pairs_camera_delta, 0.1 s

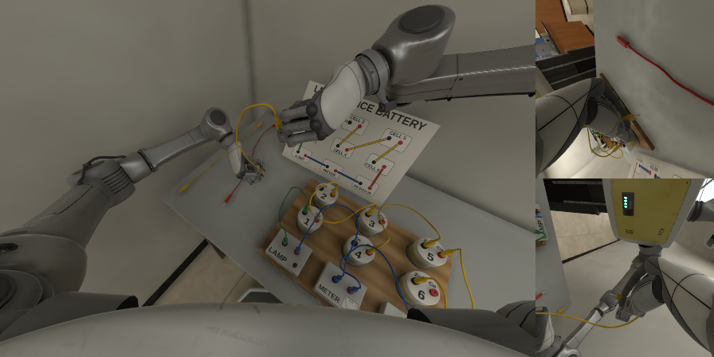R 25 -95 364, -78 5 62, -38 75 -54, 0, tips 18 40 123, 19 61 124, 7 49 69, -11 46 61. L -14 -19 686, 88 25 41, 17 -96 23, 0, tips 18 -39 122, 19 -61 123, 7 -48 68, -11 -46 60. Base. Camera 618, 0 -59 -81

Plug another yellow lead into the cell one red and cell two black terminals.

R: position x=+1 y=+2 z=+0 thumb thumb_x=-1 thumb_y=+7 thumb_z=-3 index index_x=+1 index_y=-5 index_z=-2 middle middle_x=+0 middle_y=+0 middle_z=+0 ring ring_x=+0 ring_y=+0 ring_z=+0 | L: position x=+3 y=-28 z=-39 rotation rx=-3.6 ry=+0.4 rz=+4.0 thumb thumb_x=+1 thumb_y=-12 thumb_z=-4 index index_x=+2 index_y=+9 index_z=-5 middle middle_x=+0 middle_y=+0 middle_z=+0 ring ring_x=-1 ring_y=+0 ring_z=-1 | base forward=+0 left=+0 turn_left=+0.0
